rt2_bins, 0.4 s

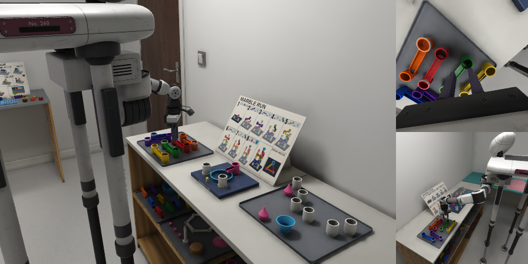R 581 310 100, 0 -1 -100, -68 -73 0, 29. Base. Camera -147 -910 662, 54 76 -35, 81 -58 -2

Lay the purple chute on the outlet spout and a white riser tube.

0 131 204 123 128 129 187 188 128 128 128
